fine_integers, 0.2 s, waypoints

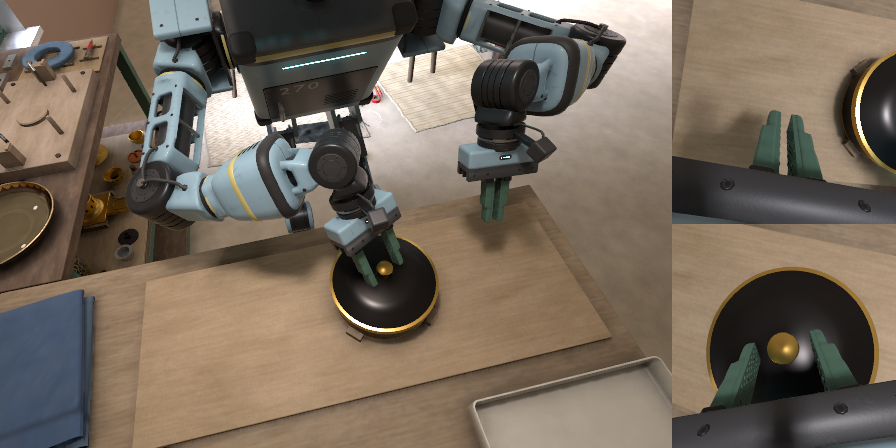R 592 -5 101, 48 23 -85, 44 -90 0, 50. L 561 197 137, 46 -6 -89, -12 -99 0, 8. Camera 874 -129 671, -56 10 -82, 25 97 -5
59159,-542,10106,-28328,-6616,-8136,4989,56095,19716,13709,30171,-1733,7389,833

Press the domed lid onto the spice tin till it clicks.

58596,-1082,11907,-28326,-6617,-8131,4989,56075,19739,13723,30171,-1731,7388,916
